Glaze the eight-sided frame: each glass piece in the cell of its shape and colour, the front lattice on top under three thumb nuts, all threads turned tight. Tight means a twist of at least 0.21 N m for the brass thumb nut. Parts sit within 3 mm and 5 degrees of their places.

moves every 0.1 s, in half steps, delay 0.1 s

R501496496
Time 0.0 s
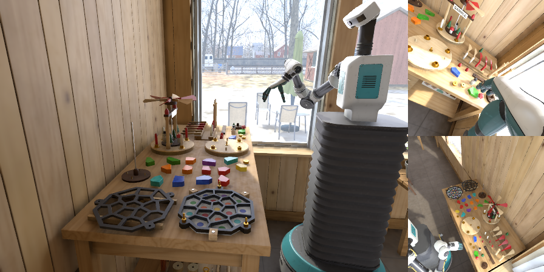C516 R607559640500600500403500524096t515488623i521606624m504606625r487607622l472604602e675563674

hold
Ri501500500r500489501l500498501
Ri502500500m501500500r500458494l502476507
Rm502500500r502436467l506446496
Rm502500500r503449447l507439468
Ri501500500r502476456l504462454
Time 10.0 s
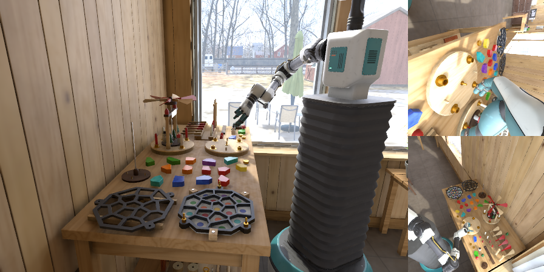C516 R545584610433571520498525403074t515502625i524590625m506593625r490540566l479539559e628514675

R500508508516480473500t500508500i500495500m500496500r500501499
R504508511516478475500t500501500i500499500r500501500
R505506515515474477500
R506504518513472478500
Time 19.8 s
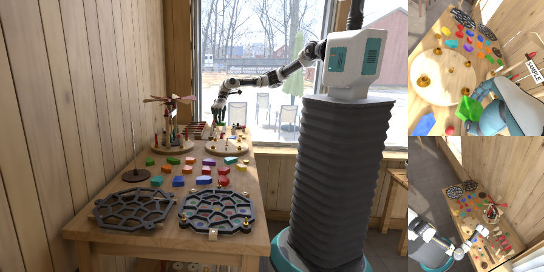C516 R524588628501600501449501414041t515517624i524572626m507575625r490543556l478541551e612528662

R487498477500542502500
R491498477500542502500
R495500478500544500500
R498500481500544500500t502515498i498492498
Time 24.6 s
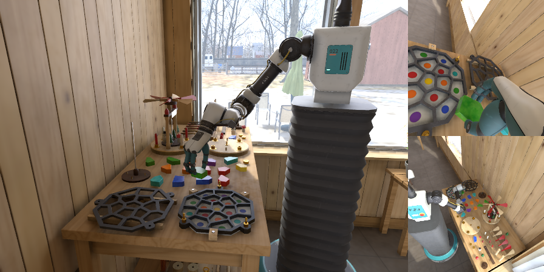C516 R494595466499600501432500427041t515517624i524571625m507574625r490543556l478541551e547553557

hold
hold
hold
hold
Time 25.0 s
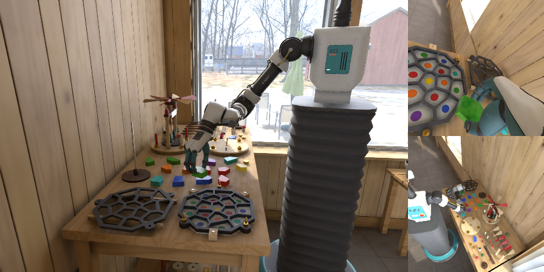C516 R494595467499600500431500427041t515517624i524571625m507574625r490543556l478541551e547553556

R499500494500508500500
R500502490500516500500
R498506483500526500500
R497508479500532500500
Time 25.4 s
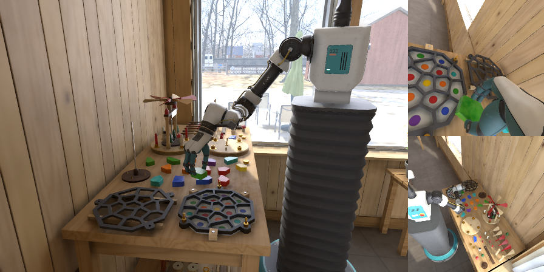C516 R493596465500600500425500434041t515517624i524571625m507574625r490543556l478541551e550556552

R495508476500536500500
R495510476500538500500
R495510476500540500500
R495510476502540500500
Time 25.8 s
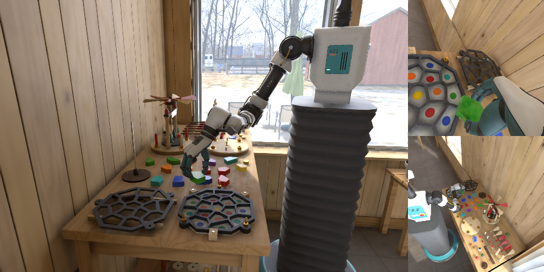C516 R492598461500600500413500451041t515517624i524571625m507574625r490543556l478541551e555560543

R496510474502540502500
R496510474500540502500
R496510474500540500500
R493510476500540500500
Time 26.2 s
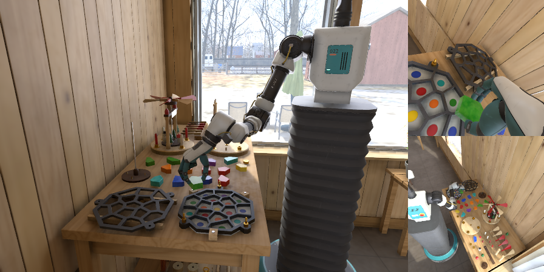C516 R491601457500600500403500475041t515517624i524571625m507574625r490543556l478541551e560562530

R495510476500540500500
R495510476500540502500
R495508476500540502500
R495508476500538500500
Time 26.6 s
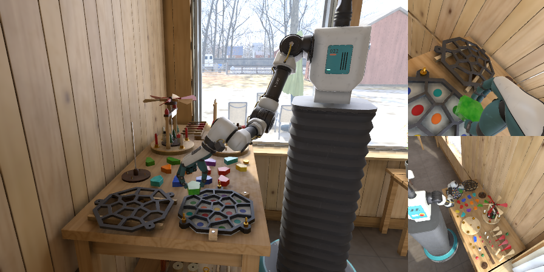C516 R489604452500600500400500502041t515517624i524571625m507574625r490543556l478541551e563561518

R497508479500536500500
R498506483500530500500
R499504487500524500500
R500500492500516500500
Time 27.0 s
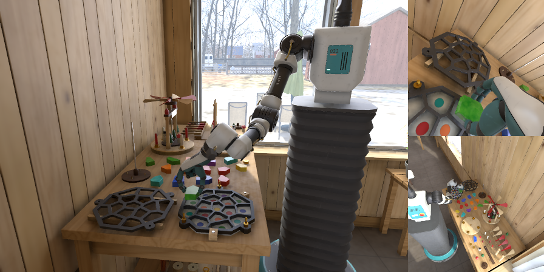C516 R488606448500600500403500525041t515517624i524571625m507574625r490543556l478541551e563555505

R501498496
hold
hold
hold
hold
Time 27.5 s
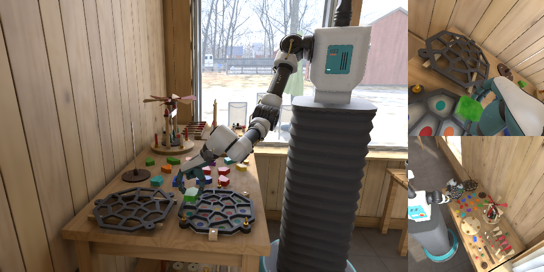C516 R488607447500600500404500529041t515517624i524571625m507574625r490543556l478541551e563554503

hold
R502494502
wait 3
R503506503
R503516505502500498500
R503518505
R502512502
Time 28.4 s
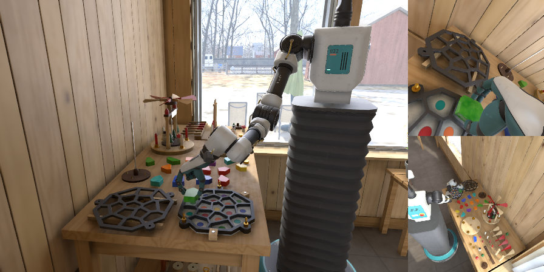C516 R488609448501600501404501529041t515517624i524571625m507574625r490543556l478541551e563554503

R502510500t502516498i499494500
R502510500
R502508500
R502506500
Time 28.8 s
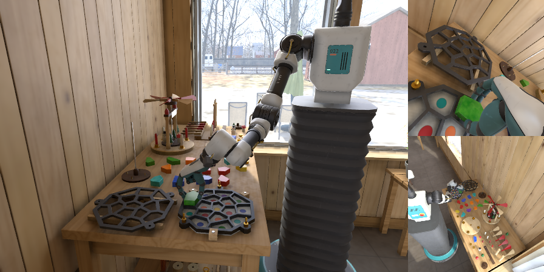C516 R488612448501600501404501528041t516517624i524572626m507574625r490543556l478541551e563554502

hold
hold
hold
Rt500508499i500497499m500496499
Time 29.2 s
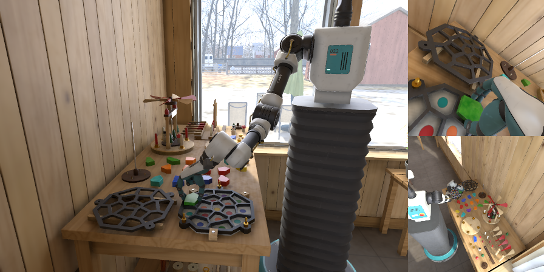C516 R488613448501600501404501528041t516517624i524572626m507574625r490543556l478541551e563554502

Rt499500500i500499500m500499500
Rt500498500i500502500m500502500
R502494502t500496500i500504500m500504500
R503482503t500491500i500515500m500511500r500499502l500499501
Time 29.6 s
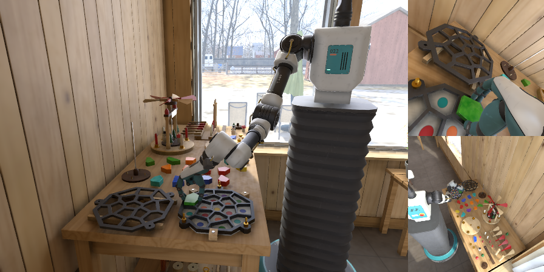C516 R488613448501600501404501528045t515514625i524573626m507576626r490543556l478541551e563554502

R500470508500498502500t500491500r500499504l501498505
R491462533500494502500t500496500i500509500l500499504
R480462561500490500500r500499506l501498504
R469472589500486500500l501499504
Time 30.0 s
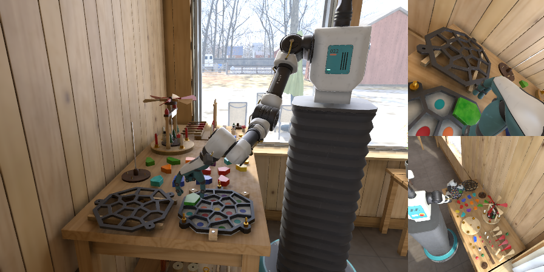C516 R487608451500600501404500526064t515507625i524586626m507586626r490541560l478540555e561557509

R462482602498484500500i500499500r500499505l501500504
R460492612498482500500r500500502
R458494612500482500500r500500502l500500502
R465498601500484500500
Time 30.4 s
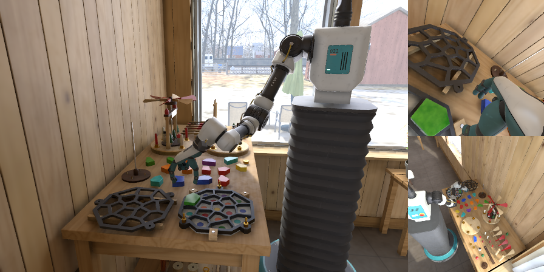C516 R479606470500600500401500516063t515508625i524586626m507586626r490540565l479539559e554559533

R470502586500486502500
R480508561500490502500
R487512538500494500500
R494508517
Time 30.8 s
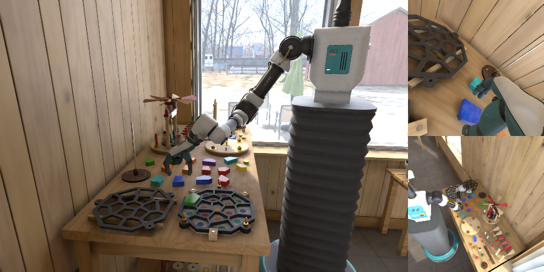C516 R474606484500600500400500508063t515508625i524585626m507586626r490540566l478539560e549556547

hold
hold
hold
hold
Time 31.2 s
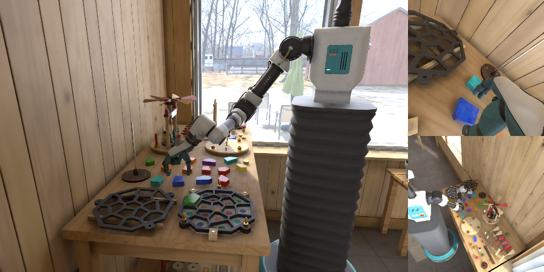C516 R473608487500600500400500507063t515508625i524585626m507586626r490540566l478539560e549555549

hold
R502498498
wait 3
R502512500t500504500i500497500m499495500
R502528500
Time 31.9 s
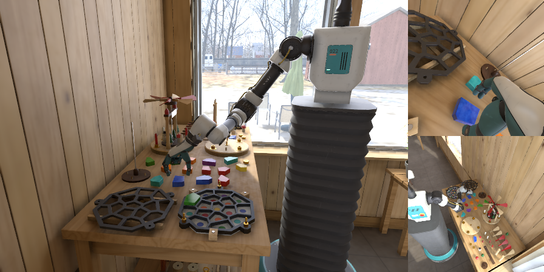C516 R473608487500600500400500507063t515508625i524585626m507586626r490540566l478539560e549556548

R502534500t500504500m500495500
R502524498500498502500t500504500i500497500m500495500
R502512498t500504500i500496500m500495500
Rt500504500m500494500
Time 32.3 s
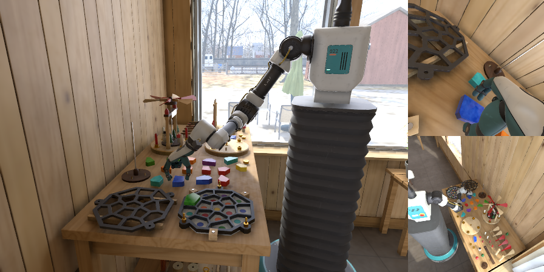C516 R473614487500600500400500506053t515513625i524582626m506579626r490540566l478539560e551557547

Rt500504500i500495500m500494500
Rt499504500i500494500m500494500
Rt499504500i500494500m500494500
Rt499500500i500493500m500500499
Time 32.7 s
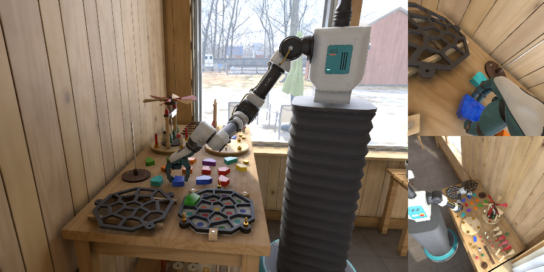C516 R473615487500600500400500506044t515516625i524576626m506573626r490540566l478539560e551557547

Ri500493499
Rt500502499i500498499m500498499
Rt501509499i500497499m500494499r500500499l501500499
Rt502515498i499495499m500492499r500500497l501500497
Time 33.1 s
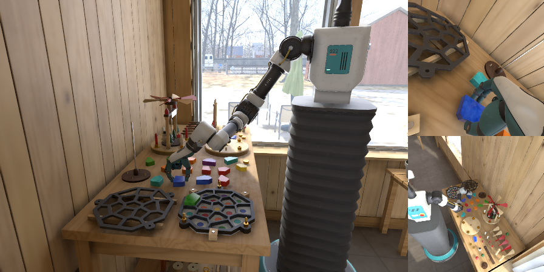C516 R473614487500600500400500506042t514515625i524571626m506573625r490540566l478539560e551557547

Rt502518497i499492498m500492498
R502490498t501517497r500500497l501500497
R502476498r500500497l501501497
R505458495500494500500
